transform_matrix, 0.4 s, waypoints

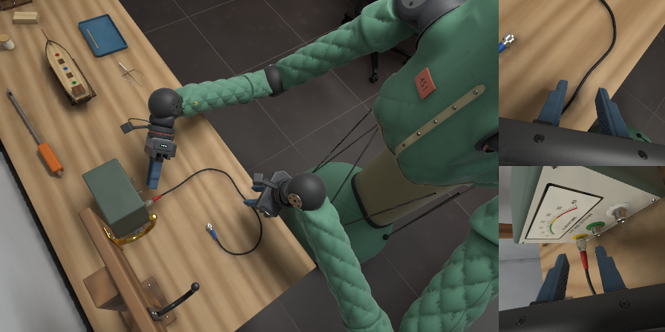R 831 -39 64, 35 78 -51, 22 -60 -77, 35. L 576 53 57, 39 -36 -85, -68 -73 0, 37. Camera 764 326 897, -22 -39 -90, -96 26 12
right matrix: 0.910 0.222 0.351 0.831 -0.155 -0.604 0.782 -0.039 0.385 -0.766 -0.515 0.064; gripper: 0.035
left matrix: 0.624 -0.678 0.388 0.576 -0.576 -0.735 -0.358 0.053 0.528 -0.001 -0.849 0.057; gripper: 0.037

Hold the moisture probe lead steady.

right matrix: 0.909 0.221 0.353 0.835 -0.156 -0.606 0.780 -0.028 0.387 -0.764 -0.516 0.050
left matrix: 0.624 -0.678 0.387 0.579 -0.575 -0.735 -0.360 0.048 0.528 0.002 -0.849 0.036
